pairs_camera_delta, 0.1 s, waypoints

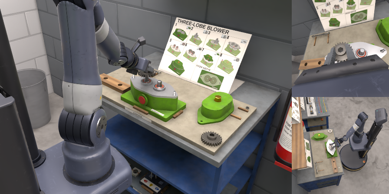R 3 -121 1151, 47 13 87, 82 30 -49, 33. Base. Camera 685, 0 -85 -53

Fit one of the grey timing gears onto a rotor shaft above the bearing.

position x=+0 y=+5 z=+3 rotation rx=+0.2 ry=+0.3 rz=-0.1 grip=-33 | base forward=+0 left=+0 turn_left=+0.0
